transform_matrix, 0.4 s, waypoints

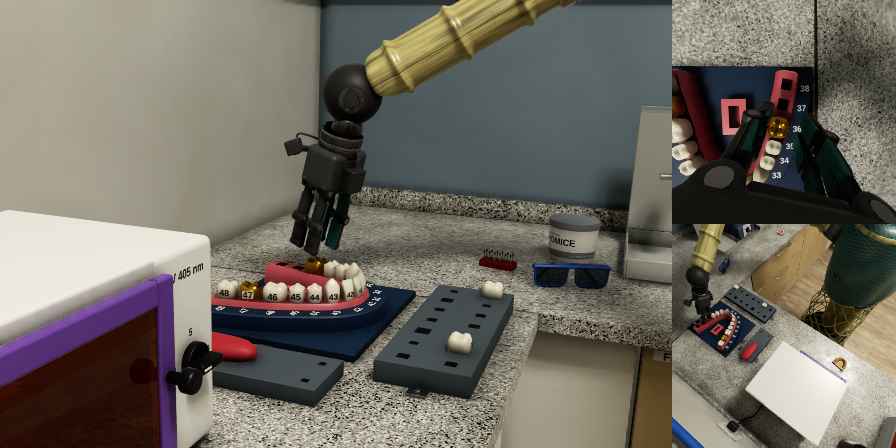R 908 -215 99, 27 2 -96, 8 -100 0, 38. Base. Camera 117 578 380, 67 -71 -23, -72 -69 2
matrix: 0.959 0.082 0.273 0.908 0.079 -0.997 0.021 -0.215 0.274 0.001 -0.962 0.099; gripper: 0.038
base: 0.000 0.000 0.000

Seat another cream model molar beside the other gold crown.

matrix: 0.887 -0.325 0.328 0.831 -0.305 -0.946 -0.112 -0.262 0.347 -0.001 -0.938 0.117
